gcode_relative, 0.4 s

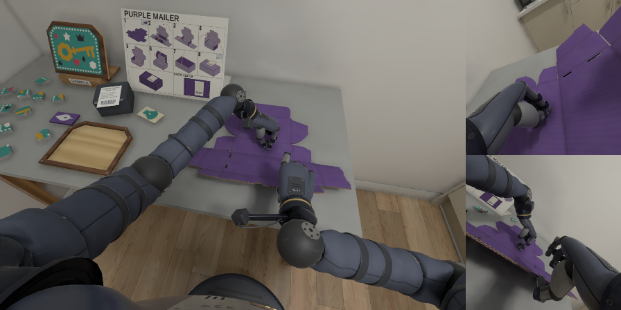R 412 -59 118, 49 0 -87, 87 0 49, 28, tips 15 17 106, 16 78 108, 6 44 74, -10 40 66, -22 39 60. L 594 -12 16, -16 -8 -98, -37 93 -2, 0, tips 16 -46 122, 24 -49 125, 5 -44 122, -10 -43 56, -22 -42 51. Base. Camera 117 13 602, 58 11 -81, 19 -98 0

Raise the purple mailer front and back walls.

T1 G91 G1 X-2.7 Y0.6 Z1.2 A0.0 B0.0 C0.0 S28.5
T1 M100 (thumb) 0.5 -2.5 1.2
